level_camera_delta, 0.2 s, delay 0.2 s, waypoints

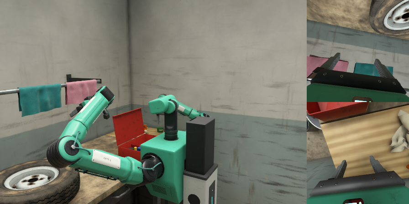R 67 523 1927, -3 100 -6, -84 1 54, 74. L -391 272 1252, -73 50 46, -53 1 -85, 110. Base. Camera 656, 0 17 98, 100 2 0

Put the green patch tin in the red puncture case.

R494509595504500496500 L499500500 B500500500
